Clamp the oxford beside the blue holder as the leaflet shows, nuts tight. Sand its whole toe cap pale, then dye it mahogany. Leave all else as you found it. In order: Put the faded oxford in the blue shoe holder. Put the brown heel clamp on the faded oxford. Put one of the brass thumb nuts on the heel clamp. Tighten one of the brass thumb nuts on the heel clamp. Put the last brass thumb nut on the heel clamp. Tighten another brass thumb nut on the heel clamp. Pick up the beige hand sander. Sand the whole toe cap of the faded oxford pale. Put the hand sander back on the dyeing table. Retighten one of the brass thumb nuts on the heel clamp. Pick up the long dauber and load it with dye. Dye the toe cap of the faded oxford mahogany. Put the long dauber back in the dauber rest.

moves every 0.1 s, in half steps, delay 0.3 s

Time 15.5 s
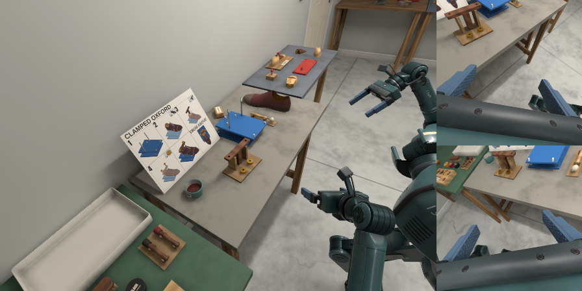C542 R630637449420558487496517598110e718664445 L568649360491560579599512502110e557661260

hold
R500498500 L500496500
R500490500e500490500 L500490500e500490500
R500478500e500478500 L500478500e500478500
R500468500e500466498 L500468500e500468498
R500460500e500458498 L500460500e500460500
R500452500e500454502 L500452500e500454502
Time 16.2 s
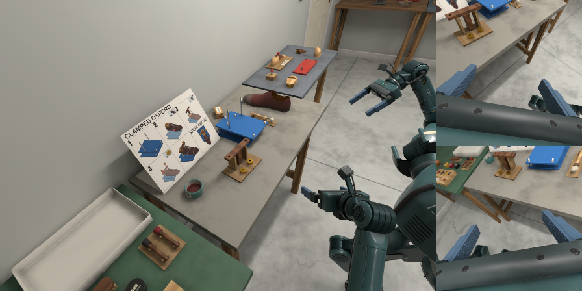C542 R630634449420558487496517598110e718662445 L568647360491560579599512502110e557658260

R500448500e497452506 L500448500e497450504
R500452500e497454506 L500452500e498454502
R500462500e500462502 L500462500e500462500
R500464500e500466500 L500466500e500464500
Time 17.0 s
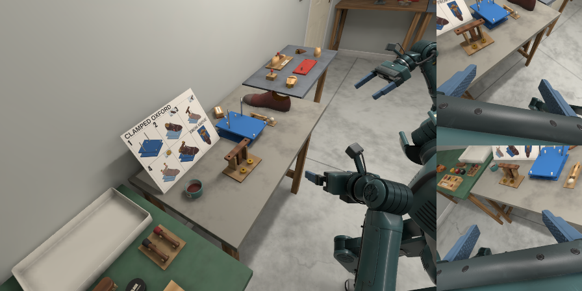C542 R630616449420558487496517598110e718644446 L568628360491560579599512502110e557640261

R500464500e500464498 L500466500e500464498
R500462500e500462500 L500462500e500462500
R500462500e500462500 L500462500e500462500
R500464500e500462498 L500464500e500464500
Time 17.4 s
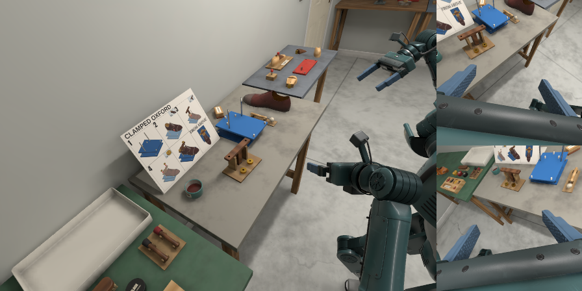C542 R630608449420558487496517598110e718637446 L568621361491560579599512502110e557634261

R500460500e500460500 L500460500e500462500
R500460500e500460500 L500458500e500460500
R500460500e500460500 L500460500e500460500
R500460500e500460500 L500460500e500460500
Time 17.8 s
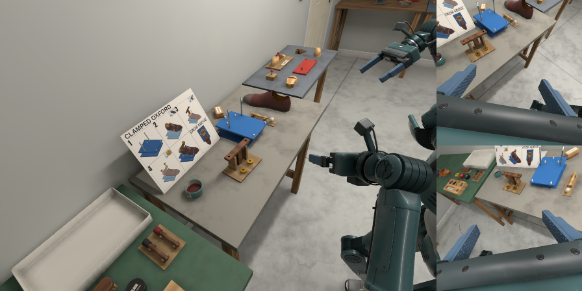C542 R630600449420558487496517598110e718629446 L568613360491560579599512502110e557626261

R500460500e500460500 L500460500e500460500
R500462500e500462498 L500462500e500462498
R500466500e503462494 L500466500e503462496
R500476500e505470491 L500476500e503470494
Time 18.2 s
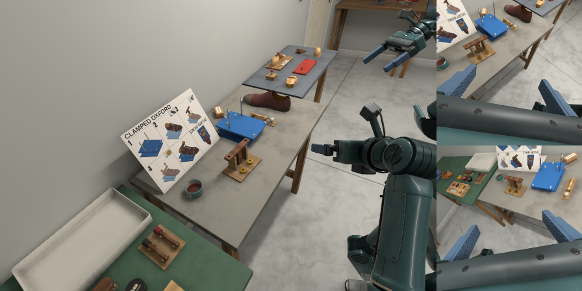C542 R630591449420558487496517598110e718620446 L568604360491560579599512502110e557617261

R500486500e505484495 L500488500
L500496500
hold
hold
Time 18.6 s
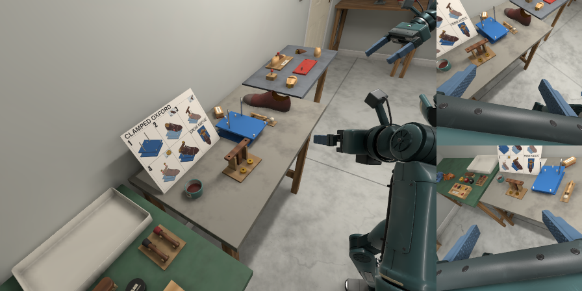C542 R630585449420558487496517598110e718612445 L568597360491560579599512502110e557609260

hold
hold
R500500500 B502499500
B510498501
B521495503
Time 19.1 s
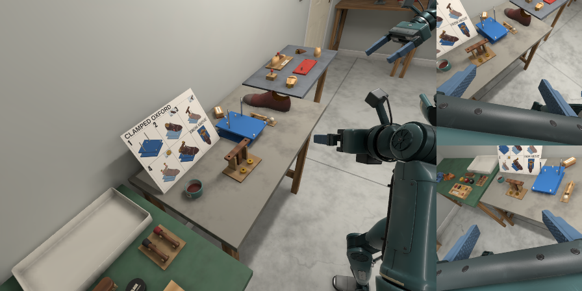C542 R630585449420558487496517598110e718612445 L568597360491560579599512502110e557609260

B533493504
B543490505
B551488506
B557487507
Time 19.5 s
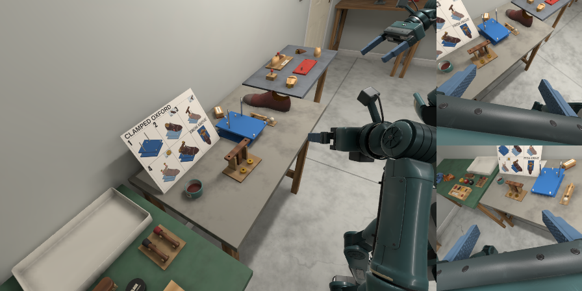C542 R624584451420558487496517598110e714612447 L563597363490560579599513503110e554609262

B561486507
B563486508
B563486508
B560486507
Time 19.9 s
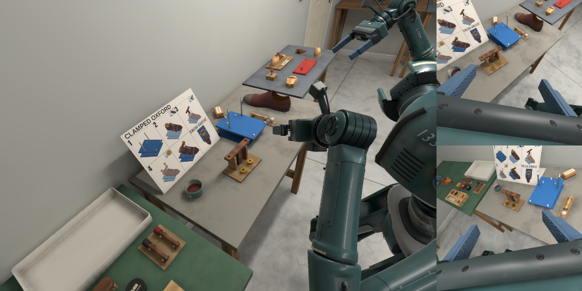C542 R601585463420558485494517598110e693612459 L542597373489560579599513505110e536609271

B556487506
B549489506
B540491505
B530493504
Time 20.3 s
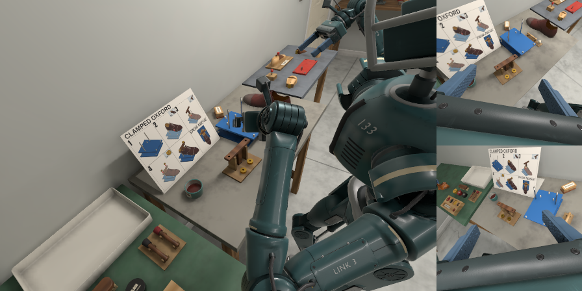C542 R574585475421558483492517598110e666612474 L517597384487560579599512507110e513609282

B518496502
B507498501
hold
hold
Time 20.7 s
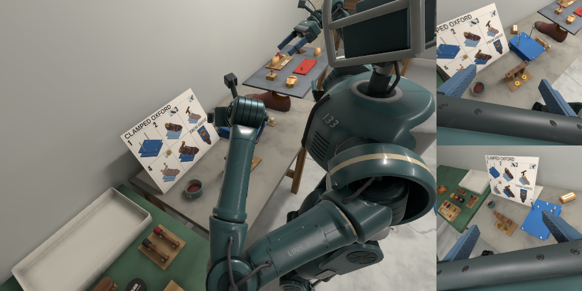C542 R557585483421559482490517598110e646612484 L501597391486560578599512508110e496609290

hold
hold
hold
hold
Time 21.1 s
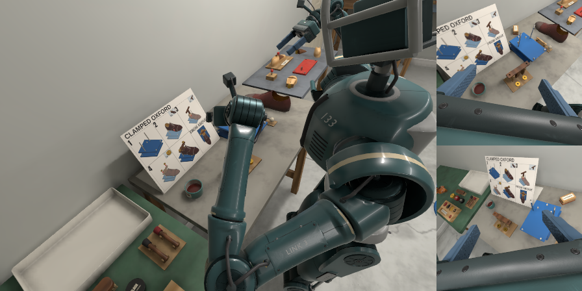C542 R557585482421558482490517598110e646612484 L501597391486560579599512508110e496609290

R499504504496504497500 L497508481501496496500
R496510512491510495500 L492518456499490492500
R494516517485516490500 L490528430500482488500
R491522523478520485500 L487536409500476486500
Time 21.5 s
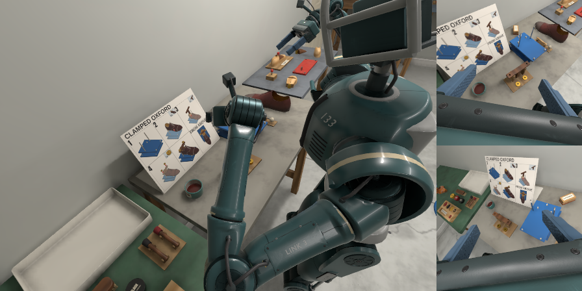C542 R557585483421558482490517598110e646612484 L501597390486560579599512509110e496609290

R488530531472528482500 L485540395503474482500
R485534536467534479500 L483540393503474482500
R487534537467532479500 L485534407502478486500
R487532537469530479500 L487526423502480488500
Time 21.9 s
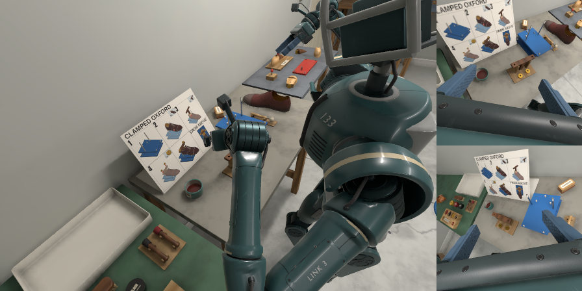C542 R555590488425564484509534594110e647608484 L498605371479562576597501526110e511613267

R489534535471530480500e495478509 L488524430502482488500
R489532533473532480500e488480512 L491522434501484490500
R487530533473532480500 L491520438501484492500e616362464
R487534535473532480500 L490520440501484492500
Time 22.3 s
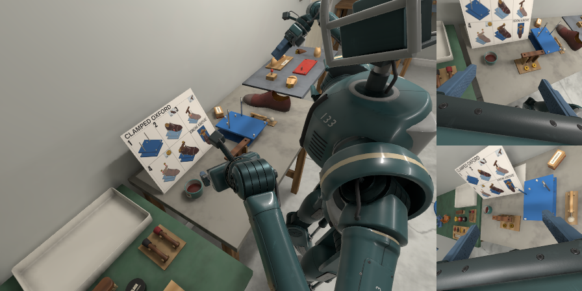C542 R552596495431571485534550580110e647603485 L496611354475563573592492539110e530607251

R487536537471536480500 L487520434501484490500
R483542548467548475500 L486528415502480486500
R479552560462562468500 L485536395504474484500
R477558563461570464500e455474534 L484540387504472484500
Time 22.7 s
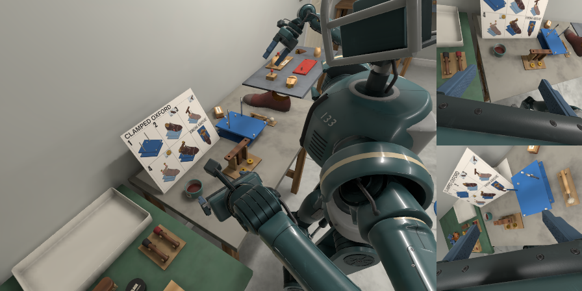C542 R550604502439578484559558557110e645598488 L494616341471564571586485549110e554582243

R477560563463572462500e449482535 L483544389503472482500
R481560564465574463500e445486535 L483550391503472482500
R487558561467574465500e445492531 L484556397502472484500
R504560559471576466500e454496524 L487560409504474486500
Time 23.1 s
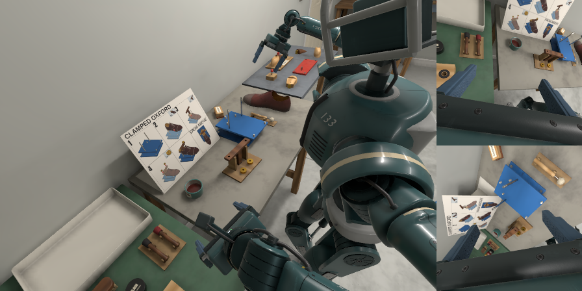C542 R545615515452587486587549506110e638592493 L491623318464566566572474564110e572572244

R520562557476578466500 L490556430504478488500
R533562555480580467500 L493540452501484490500
R539562556485582466500 L496526471501490494500
R541562556487582466500 L500512488
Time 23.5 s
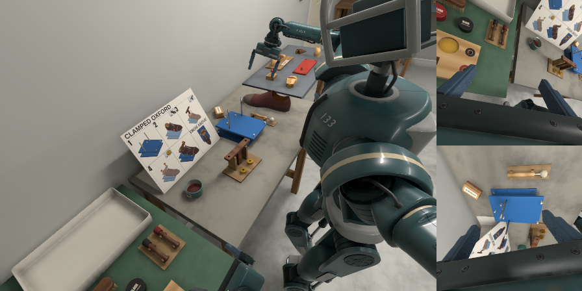C542 R544628528469594487583520448110e626590500 L488635297459568561555465576110e578572245

R539562556491582466500
R539562554497580467500
R539560552500580470500
R534554547504572472500
